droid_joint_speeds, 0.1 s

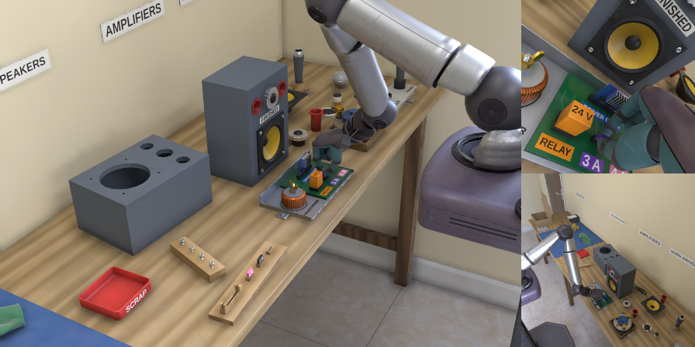R joints 0 66 -34 116 -34 -52 36, 475 -190 832, 9 -7 -99, 99 -10 10, 0, tips 14 41 123, 16 54 125, 6 45 63, -10 43 56, -21 41 51. Torso joints 771. Base. Camera -137 1123 1691, 45 -73 -51, -86 -50 -3

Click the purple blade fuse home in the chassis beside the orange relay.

[0.01, -0.01, 0.01, 0.01, 0.00, 0.00, -0.02, 1.00, 0.000, 0.000, 0.000, 0.000, 0.000, 0.000, 0.000, 0.000, 0.000, 0.000, 0.000, 0.000, 0.000, 0.000, 0.000, 0.000, 0.000, 0.000, 0.00]
